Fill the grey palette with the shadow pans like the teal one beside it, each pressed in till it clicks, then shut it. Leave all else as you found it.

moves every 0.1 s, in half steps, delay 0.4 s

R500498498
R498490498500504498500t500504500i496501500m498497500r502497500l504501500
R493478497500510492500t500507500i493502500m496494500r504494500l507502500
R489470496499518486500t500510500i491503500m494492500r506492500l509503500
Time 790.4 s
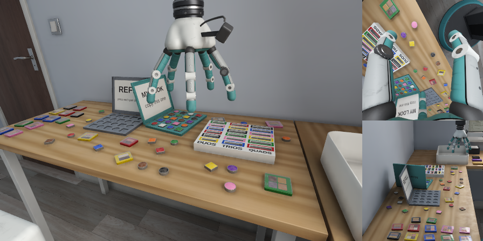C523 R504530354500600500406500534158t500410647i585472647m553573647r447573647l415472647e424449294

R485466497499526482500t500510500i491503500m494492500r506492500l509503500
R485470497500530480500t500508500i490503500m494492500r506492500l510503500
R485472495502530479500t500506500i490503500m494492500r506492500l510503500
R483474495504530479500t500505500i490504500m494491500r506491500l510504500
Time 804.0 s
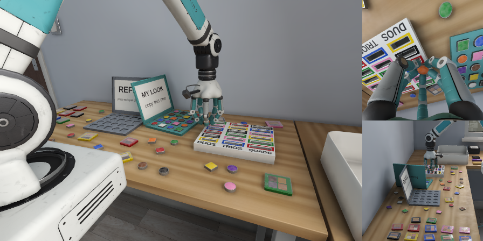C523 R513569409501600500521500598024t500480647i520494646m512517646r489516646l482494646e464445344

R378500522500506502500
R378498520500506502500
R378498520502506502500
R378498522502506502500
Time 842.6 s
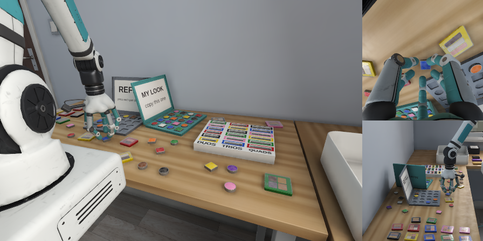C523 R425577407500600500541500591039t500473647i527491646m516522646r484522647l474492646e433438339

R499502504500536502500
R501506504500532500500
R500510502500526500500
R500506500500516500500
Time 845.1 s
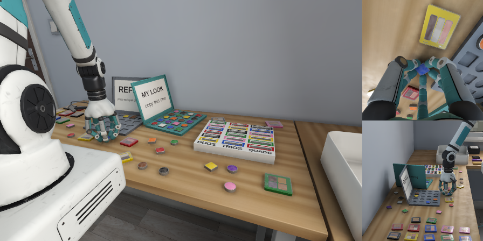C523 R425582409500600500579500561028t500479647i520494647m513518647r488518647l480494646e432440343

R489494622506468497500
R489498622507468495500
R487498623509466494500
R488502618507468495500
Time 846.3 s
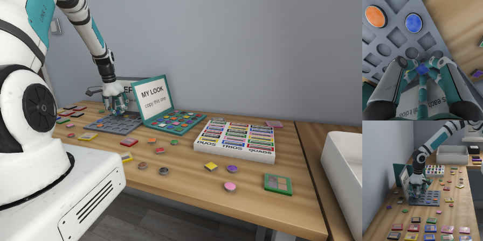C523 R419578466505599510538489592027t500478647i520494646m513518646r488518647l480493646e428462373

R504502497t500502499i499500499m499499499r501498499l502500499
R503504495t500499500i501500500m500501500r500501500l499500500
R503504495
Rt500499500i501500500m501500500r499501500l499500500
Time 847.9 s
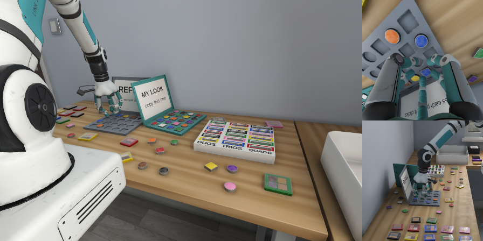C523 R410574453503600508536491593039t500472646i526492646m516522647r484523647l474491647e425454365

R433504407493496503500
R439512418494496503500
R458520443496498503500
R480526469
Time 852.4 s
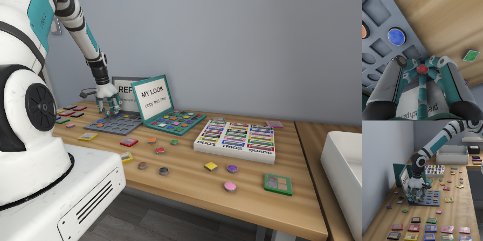C523 R410579469504599511531489594026t500477646i522493647m512517647r489516647l481493647e424465376

R483478485498504500500t500498500m502503500r497504500l496499500
R460476473498510502500
R430482457497516505500
R409490440493520505500
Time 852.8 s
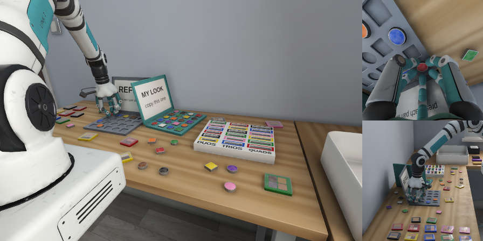C523 R410578469504599511531489594034t500473646i525492646m515520646r486519646l477492647e424464375

R399496434491522504500
R398498434493524503500
R402504438493522505500
R411508442493520505500
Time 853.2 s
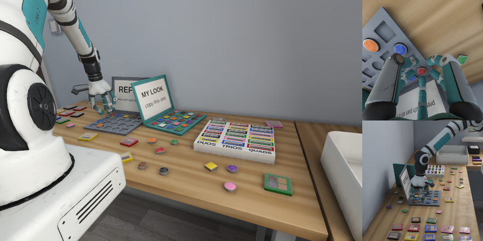C523 R399574462503600508540491591038t500472647i526491647m516522647r484522647l474492647e419461371

R441520459494514503500
R469526478
R490518492498502502500
hold
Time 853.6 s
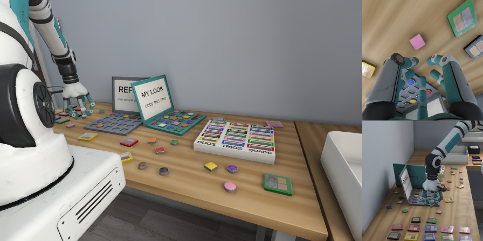C523 R377575449501600502554498584039t500472647i527491647m516522647r484522647l474492647e410460366

hold
hold
R500506500500502500500t500503500i497501500m498497500r502497500l503501500
R500514500t500505500i495501500m497496500r503496500l505502500
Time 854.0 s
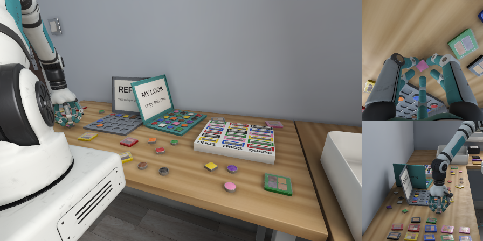C523 R371579445500600500559500581039t500472646i527491647m516522647r484522647l474492647e408461367

R502518500t500505500m497496500r503496500
R502516498t500505500i495502500m497496500r503496500l505502500
R502510498t500501500i495502500m497496500r503496500l505501500
Rt500499500i495502500m500500499r500500499l501500500
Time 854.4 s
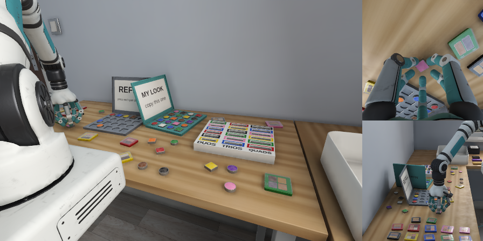C523 R371580445500600500559500581036t500474647i525492647m515521647r485521647l475492647e408462368

Rt500502499i499500499m499498499r501498499l502500499
Rt500506498i495502497m496495497r503495497l506502497
Rt500507498i495502497m496493497r505493497l508502497
Rt500506498i494502497
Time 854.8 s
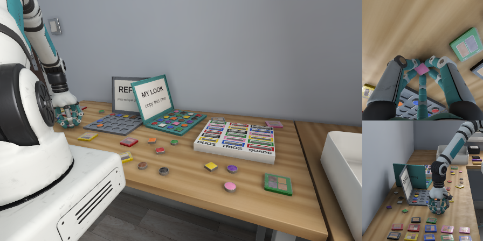C523 R371582445500600500559500581029t500477647i520493647m513518647r487518647l479493647e408463368

R502500498
R504492497r503494497
R510474498
R522456498502498500500
R557456499502490500500
R592470502500484500500
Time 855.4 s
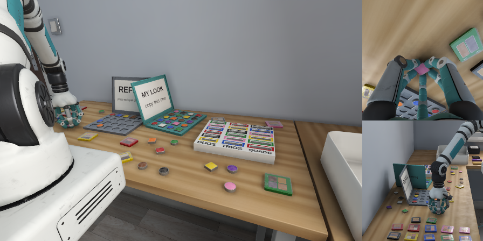C523 R371582445500600500559501581027t500477647i520494646m512517647r488517647l479494647e408463368

R615486504500480500500
R619494503500480500500
R617502504500480500500
R606508502500482498500
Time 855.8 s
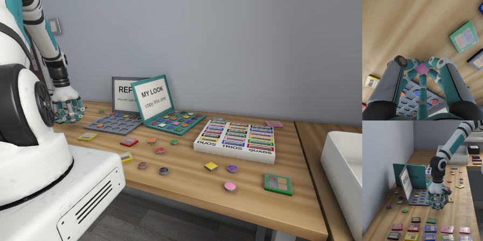C523 R379575445500600500555500583027t500477647i519494646m512517646r488517646l479494647e414457365

R574516502500488498500
R539522501500492500500i494501498m497495498r502494498
R514516499
R504504497502500498500
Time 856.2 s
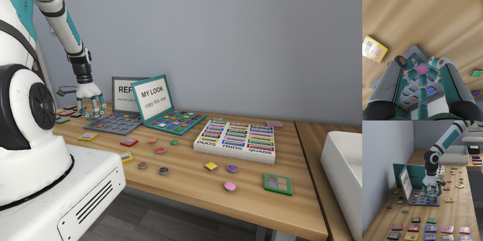C523 R404575446499600500542500591027t500477647i519494646m512517646r488517646l479494647e425454365

hold
hold
R504502497t500505498i496501498m497496498r502495498l506501498
R504506499t500502499i499500499m499499499r501498499l502500499
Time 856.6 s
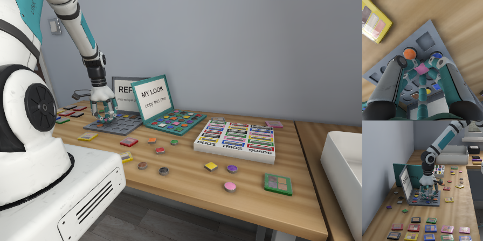C523 R412579447499600500538500593027t500477647i519494647m512517647r488517647l479494647e426455366

Rt500499500i501500500m501500500r500501500l499500500
Rm501500500
R502496498t500499500i501500500m501501500r499501500l499500500
R502492498t500499500
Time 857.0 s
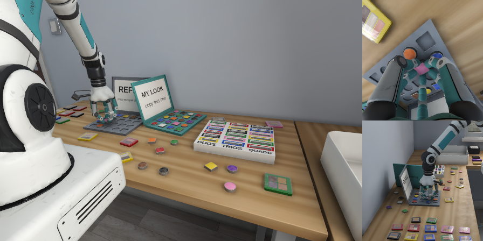C523 R412579447500600500538499592027t500477647i520494647m512517647r488517647l479493647e426455366

R502488498t500497500i503499500m502503500r498502500l497499500
R502482498500502500500t500496500i505498500m503504500r496504500l496498500
R508470500500510502500
R517458503500522502500t500499500
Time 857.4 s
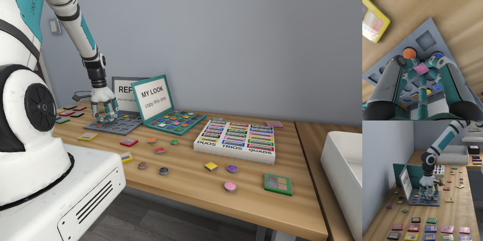C523 R412579447500600500538499592031t500475647i521493647m513519647r487519647l478493647e426455366

R523456504500532500500t500500499l499500499
R524460506500536500500t500501499
R526464507500538500500
R528466507500538500500
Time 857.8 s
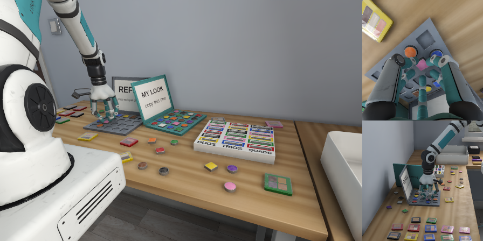C523 R413575447500600501543500590039t500472647i525492647m516522647r484522647l474492647e428453364

R527468505500538500500r500500499
R525468505500538500500
R525468505500538500500
R526468507500538500500
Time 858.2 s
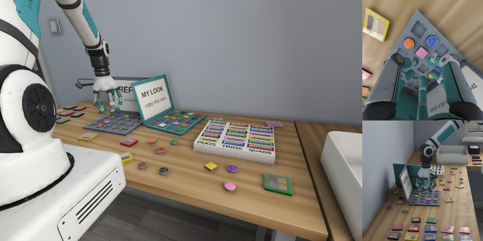C523 R418567449500600500566500576040t500472647i526491647m516523647r483523647l474492646e430451362

R524472506500534500500
R521476504500528500500
R513484502500518500500
hold
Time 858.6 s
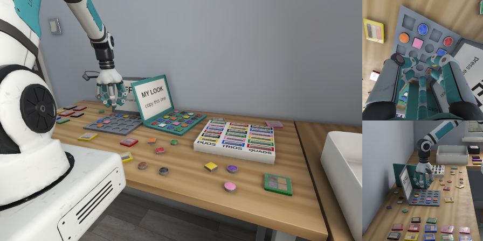C523 R424560450500600500584500554040t500472647i526491647m516523647r483523646l474492646e432450360

hold
hold
B500503500
B502511500
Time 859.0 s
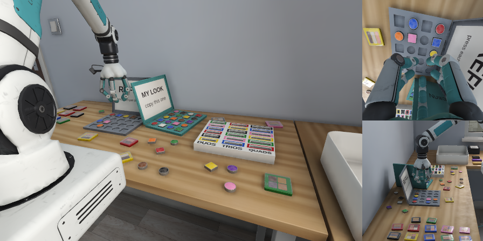C523 R427556452500600500592500538040t500472647i526491647m516523647r483523646l474492646e433449360

B504524500
R498500500 B505537500
B507547500
B508555501
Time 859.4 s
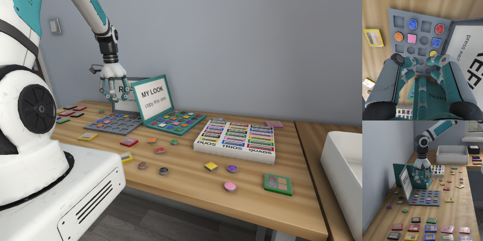C523 R426556452500600500592500538040t500472647i526491647m516523647r483523646l474492646e432449360

B509561501
B509564501
B509564500
B509561500
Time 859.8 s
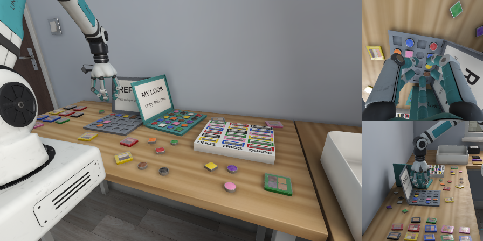C523 R409556461500600500592500539040t500472647i526491647m516523647r483523646l474492646e415449370

B508556500
B507549501
B506539501
B504528500
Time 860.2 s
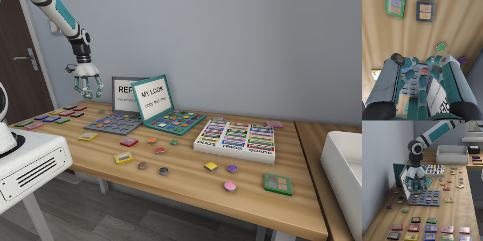C523 R384557475500600500592500539040t500472647i526491647m516523647r483523646l474492646e390449382

B502516500
hold
hold
R502498498
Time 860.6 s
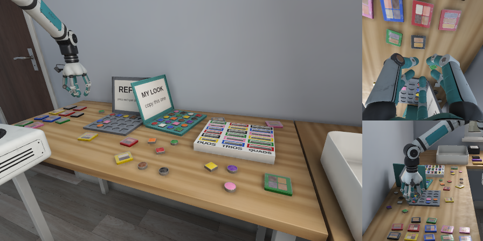C523 R368557483500600500592500539040t500472647i526491647m516523647r483523646l474492646e375449391

hold
hold
hold
hold
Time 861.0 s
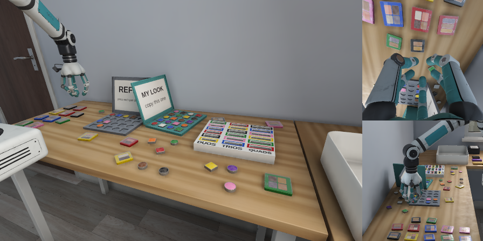C523 R368556483500600500592500539040t500472647i526491647m516523647r483523646l474492646e374449391

hold
R515508501
R530522506
R556544514
R575560520
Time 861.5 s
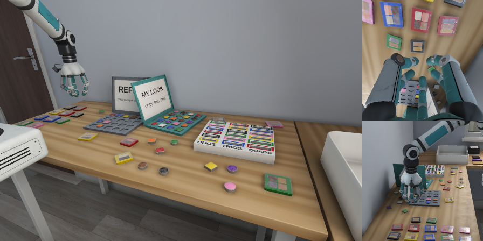C523 R367557483500600500592500539040t500472647i526491647m516523647r483523646l474492646e373449391

R581570521
R573570518
R549558511
R524540506
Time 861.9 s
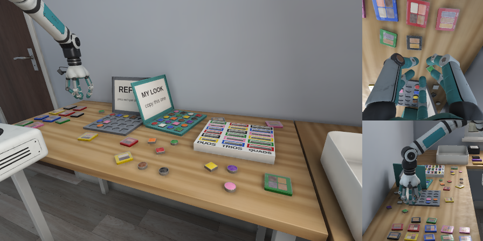C523 R375564486500600500592500539040t500472647i526491647m516523647r483523646l474492646e377453397

R508520500
hold
hold
hold
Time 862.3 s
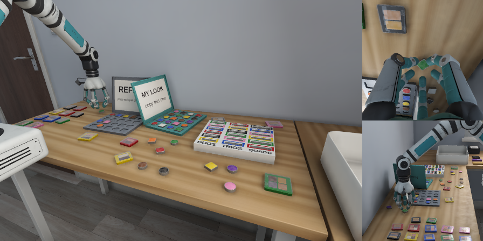C523 R388577490500600500592500539040t500472647i526491647m516523647r483523646l474492646e382460404

R502506498t500502500i498501499m499498499r501499500l501500500
R501514496500498500500t500505500i495502499m497495499r503497500l504501500
R501520496i495502500
R502518498t500505500i496501500m497496500r502496500l504501500
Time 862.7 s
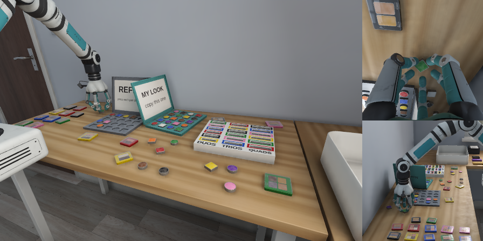C523 R389579490500600500592500539040t500472647i526491647m516523647r483523646l474492646e382460404

R502510498t500505500i496501500m497497500r502496500l505501500
Rt500499500i496502500m501501500r502496500l504501500
Rt500499500i495502500r499500500l502501500
Rt500504498i496501498m497495498r502496498l504501498
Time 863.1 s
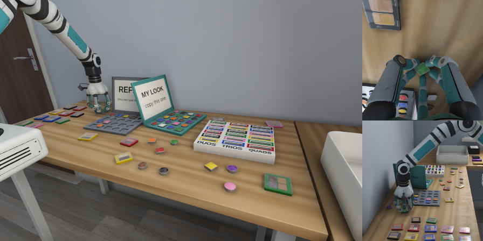C523 R389583490500600500592500540031t500477647i521493646m514519646r486520646l477493646e382462406

Rt500507497i495502497m495493497r504495497l506502497
R501506496
R501500496t500505498
R501492496m497495498
R499472486500496500500
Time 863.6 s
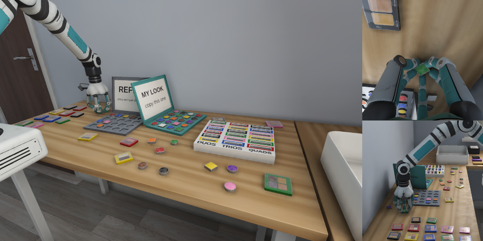C523 R389582490500600500592500540029t500478647i519493647m513518646r486519647l479493647e382462406

R501454471500492500500
R506456446500480500500
R512470426500470500500
R514484418500464500500
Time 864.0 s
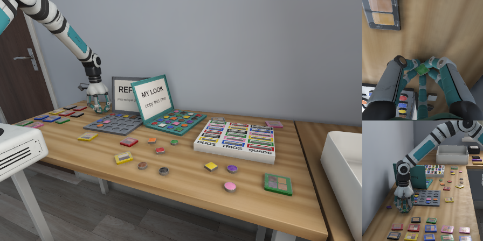C523 R389581489500600500591500541028t500478646i520494646m513518646r487518646l479493646e382460404

R516494417500462500500
R519498419500462500500
R519498419500462500500
R516498417498462500500i495501497m497494497r503495498
